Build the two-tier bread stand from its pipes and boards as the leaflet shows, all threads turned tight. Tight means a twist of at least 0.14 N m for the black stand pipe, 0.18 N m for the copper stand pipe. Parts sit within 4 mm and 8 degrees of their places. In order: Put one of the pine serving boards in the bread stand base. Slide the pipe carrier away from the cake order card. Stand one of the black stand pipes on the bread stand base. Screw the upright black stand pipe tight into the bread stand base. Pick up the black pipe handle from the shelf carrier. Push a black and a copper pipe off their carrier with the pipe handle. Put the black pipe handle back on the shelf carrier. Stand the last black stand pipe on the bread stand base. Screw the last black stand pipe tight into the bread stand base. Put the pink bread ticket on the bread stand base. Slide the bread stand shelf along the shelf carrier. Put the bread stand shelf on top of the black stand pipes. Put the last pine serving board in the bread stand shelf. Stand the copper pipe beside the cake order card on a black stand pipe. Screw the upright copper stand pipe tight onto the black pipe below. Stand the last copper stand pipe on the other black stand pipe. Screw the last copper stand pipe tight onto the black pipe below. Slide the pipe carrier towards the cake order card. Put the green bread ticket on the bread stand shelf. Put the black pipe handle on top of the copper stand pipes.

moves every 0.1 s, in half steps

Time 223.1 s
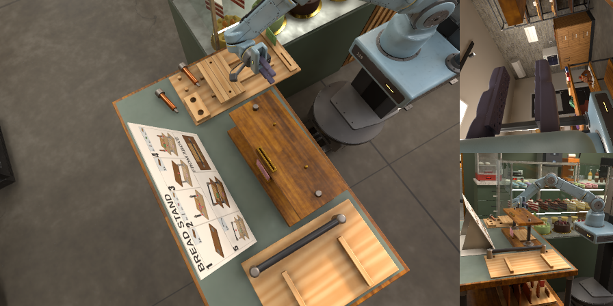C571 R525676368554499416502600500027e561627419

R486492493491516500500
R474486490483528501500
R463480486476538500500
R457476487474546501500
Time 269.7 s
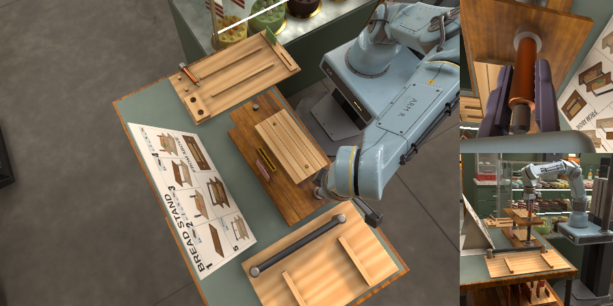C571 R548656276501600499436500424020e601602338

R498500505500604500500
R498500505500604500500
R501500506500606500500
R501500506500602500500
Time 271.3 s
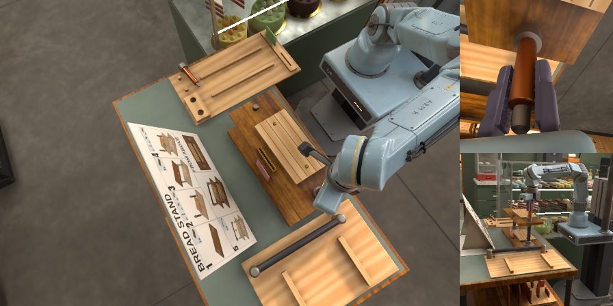C571 R551657280500600499559500581020e613606333

R509500491500596500500
R507500492500594500500
R507500490500594500500e508514488
R506500489500596500500e507518486
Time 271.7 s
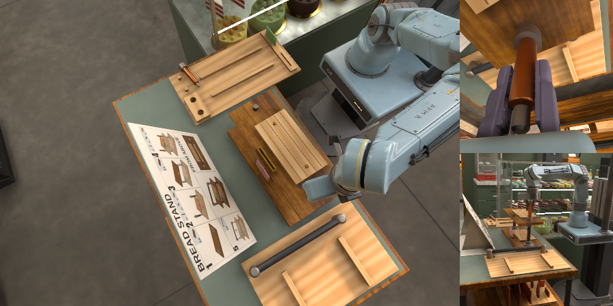C571 R552657279501600499597500522020e614608332

R505500491500570500500
R504500494500532500500
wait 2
R500500500500500500500
hold
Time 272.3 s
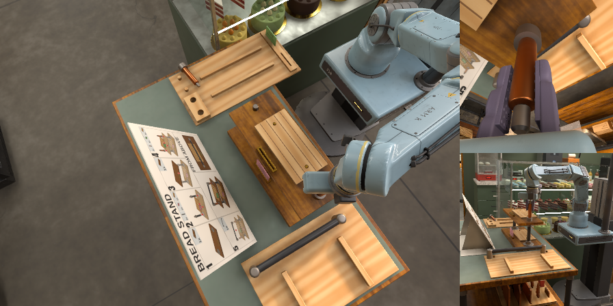C571 R552657278501600499600499499020e614609331

hold
R502500499
R502500499500500500510
R502500499500500500509
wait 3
R500500500
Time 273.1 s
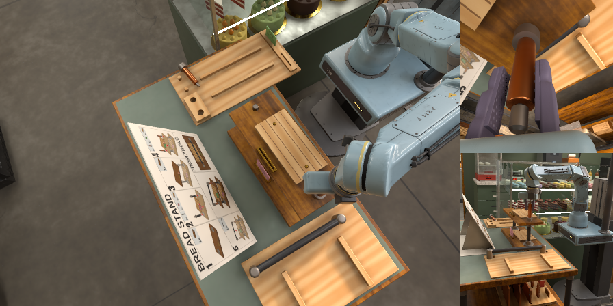C571 R552657278501600499600499499029e614609331

R498500501500496500500
R502500504500466500500
R505500506500434500500e497476519
R506498508500420500500e495470524
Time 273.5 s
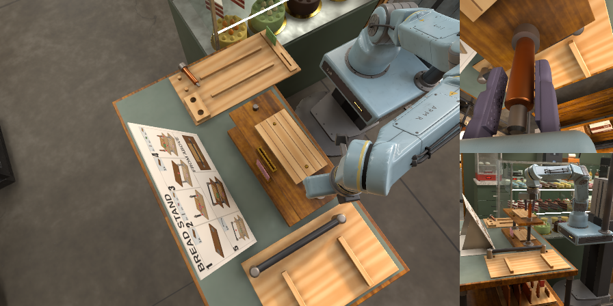C571 R553657279501600499597500523029e614607332

R499498512500412500500
R495502509500408500500
R493500508500406500500
R488498508500402500500
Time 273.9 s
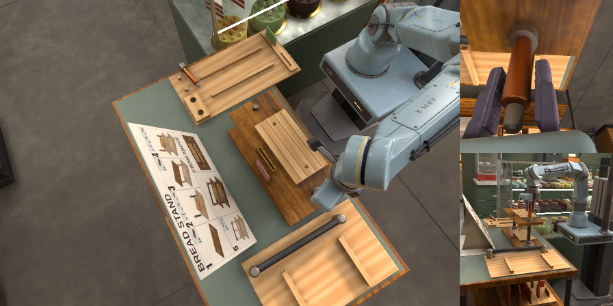C571 R552657281500600499561500579029e613604335

R489500505500400500500
R488502503500402500500
R487500501500400500500
R487500499500398500500
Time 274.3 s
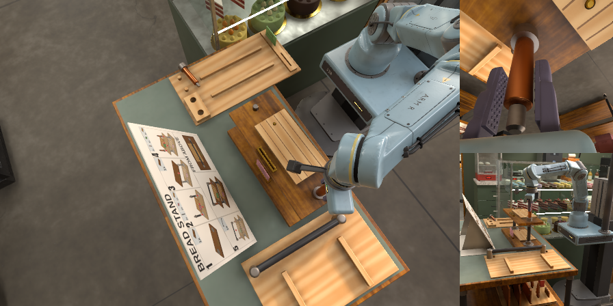C571 R550657281500600499489501599029e609602337

R489500496500400500500
R490500493500396500500
R490500492500396500500
R491500491500394500500
